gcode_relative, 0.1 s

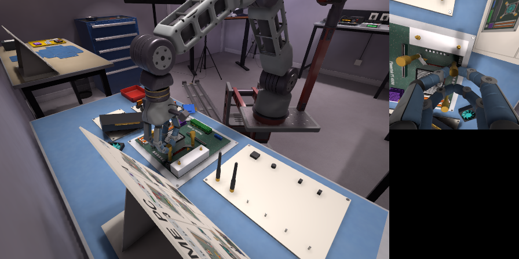R 729 -463 76, 0 0 -100, 85 -52 1, 11, tips 19 -14 146, 18 13 147, -18 5 143, -18 -6 143. Base. Camera 1159 -365 439, -81 -1 -59, -1 100 -1

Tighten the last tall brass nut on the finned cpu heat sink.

G91 G1 X-2.0 Y3.2 Z0.0 A0.3 B-0.1 C-12.1 S0.0
